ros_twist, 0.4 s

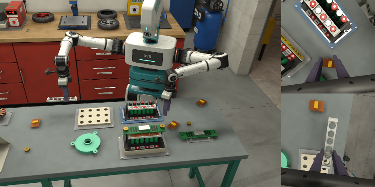R 486 -425 127, 0 0 -100, -94 -35 0, 29. L 412 186 102, -1 -1 -100, -98 18 0, 38. Base. Camera 1633 279 1094, -80 -17 -58, -23 97 4

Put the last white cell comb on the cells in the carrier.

right_twist: {linear: {x: -0.077, y: 0.226, z: 0.020}, angular: {x: 0.00, y: 0.00, z: 0.00}}
right_gripper: {position: 0.021}
left_twist: {linear: {x: 0.019, y: 0.120, z: -0.084}, angular: {x: 0.01, y: -0.02, z: -0.63}}
left_gripper: {position: 0.038}
cmd_vel: {linear: {x: 0.000, y: 0.000}, angular: {z: 0.000}}
